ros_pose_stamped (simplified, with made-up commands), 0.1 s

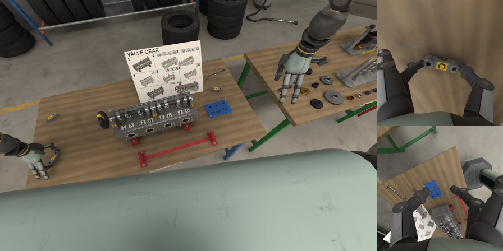R 492 -441 315, -1 0 -100, -99 17 1, 42, tips 0 -31 145, 23 102 129, 0 29 147, -23 102 129. L 389 675 24, 0 0 -100, 99 -17 0, 68, tips 0 47 145, 23 -96 135, 0 -38 146, -23 -97 134. Base. Camera 116 -7 783, 44 -6 -90, -13 -99 0
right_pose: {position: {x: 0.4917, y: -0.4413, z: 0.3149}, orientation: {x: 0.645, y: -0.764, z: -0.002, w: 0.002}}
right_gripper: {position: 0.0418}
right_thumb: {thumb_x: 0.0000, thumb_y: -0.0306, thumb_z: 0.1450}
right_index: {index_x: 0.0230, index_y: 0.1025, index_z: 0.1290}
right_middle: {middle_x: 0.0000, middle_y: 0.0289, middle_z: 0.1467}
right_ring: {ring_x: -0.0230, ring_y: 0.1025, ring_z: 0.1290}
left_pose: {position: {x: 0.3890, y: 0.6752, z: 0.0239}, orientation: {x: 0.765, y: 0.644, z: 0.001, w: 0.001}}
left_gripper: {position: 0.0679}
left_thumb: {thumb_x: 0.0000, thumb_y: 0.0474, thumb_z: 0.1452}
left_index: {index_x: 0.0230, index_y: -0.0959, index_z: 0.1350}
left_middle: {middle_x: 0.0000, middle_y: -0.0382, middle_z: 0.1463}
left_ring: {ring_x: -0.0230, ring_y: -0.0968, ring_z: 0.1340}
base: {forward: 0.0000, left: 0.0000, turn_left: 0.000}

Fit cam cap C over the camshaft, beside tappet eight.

right_pose: {position: {x: 0.4915, y: -0.4414, z: 0.3149}, orientation: {x: 0.645, y: -0.764, z: -0.002, w: 0.003}}
right_gripper: {position: 0.0421}
right_thumb: {thumb_x: 0.0000, thumb_y: -0.0315, thumb_z: 0.1449}
right_index: {index_x: 0.0230, index_y: 0.1023, index_z: 0.1290}
right_middle: {middle_x: 0.0000, middle_y: 0.0292, middle_z: 0.1467}
right_ring: {ring_x: -0.0230, ring_y: 0.1023, ring_z: 0.1290}
left_pose: {position: {x: 0.3889, y: 0.6750, z: 0.0249}, orientation: {x: 0.765, y: 0.644, z: 0.001, w: 0.000}}
left_gripper: {position: 0.0527}
left_thumb: {thumb_x: 0.0000, thumb_y: 0.0413, thumb_z: 0.1452}
left_index: {index_x: 0.0230, index_y: -0.0923, index_z: 0.1377}
left_middle: {middle_x: 0.0000, middle_y: -0.0310, middle_z: 0.1456}
left_ring: {ring_x: -0.0230, ring_y: -0.0902, ring_z: 0.1390}
base: {forward: 0.0000, left: -0.0001, turn_left: 0.000}
